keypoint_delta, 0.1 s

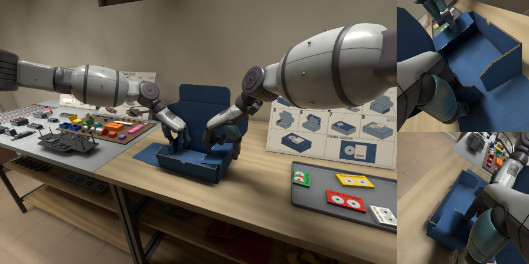R 66 340 542, 5 100 -2, -90 5 44, 44, tips 21 15 154, 21 105 154, 9 54 93. L -105 406 702, 6 100 6, -90 3 42, 0, tips 18 -48 152, 28 -64 153, 6 -66 154. Base. Camera 1279, -2 43 90, 100 4 0

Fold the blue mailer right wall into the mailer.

R513515497479508509471492513t500500500i501500500m500500500 L502521501496499498496500498t506475490i501515493m500508496 B500500500
